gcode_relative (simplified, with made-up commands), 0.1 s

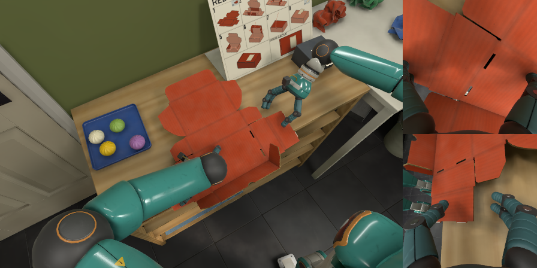R 561 -101 835, -19 62 -76, 98 14 -14, 79, tips 0 -49 145, 12 47 147, -12 47 147. L 469 219 803, 32 7 -94, 53 -84 12, 126, tips 0 102 126, 12 -103 128, -12 -103 128. Base. Camera 217 269 1531, 46 -13 -88, -36 -93 -5

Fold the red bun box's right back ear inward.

T1 G91 G1 X0.0 Y0.0 Z0.0 A0.0 B0.0 C0.0 S79.6
